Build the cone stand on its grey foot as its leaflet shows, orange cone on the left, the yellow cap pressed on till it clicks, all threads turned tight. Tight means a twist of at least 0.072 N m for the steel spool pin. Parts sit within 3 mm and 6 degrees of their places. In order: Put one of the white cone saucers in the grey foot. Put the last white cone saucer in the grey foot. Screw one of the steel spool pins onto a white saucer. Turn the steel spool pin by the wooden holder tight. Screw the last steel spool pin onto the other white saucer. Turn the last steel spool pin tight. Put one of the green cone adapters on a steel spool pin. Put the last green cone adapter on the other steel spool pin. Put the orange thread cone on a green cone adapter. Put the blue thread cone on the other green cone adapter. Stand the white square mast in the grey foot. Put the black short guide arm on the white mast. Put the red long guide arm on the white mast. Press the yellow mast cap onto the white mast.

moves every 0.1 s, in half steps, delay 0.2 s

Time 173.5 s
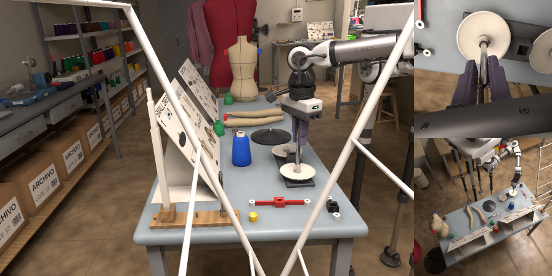C523 R560586438500600500445500584015e639516398

R500502500500382500500e500502500
R500500500500382500500e500500500
R500500500500382500500
R500500500500382500500e498492503
R500500500500390500500e499506497
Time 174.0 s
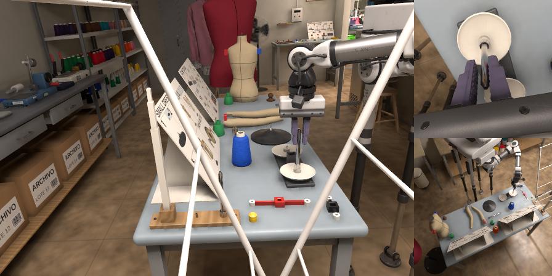C523 R560586438500600499401500484015e639515398

R499500502502428501500
R500500500500470500500
hold
R500500500501500498485
hold
